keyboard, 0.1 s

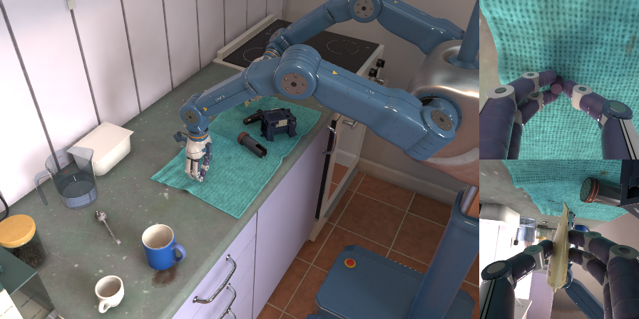R 29 791 1259, -53 46 -71, 84 17 -52, 12, tips 0 -14 144, 12 16 145, -12 15 145. L -113 905 985, 0 100 0, 51 0 86, 4, tips 0 12 145, 12 -12 147, -12 -8 146. Camera 1835, 0 65 76, 100 -1 0

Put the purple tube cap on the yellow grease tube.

R> x12 L> x4
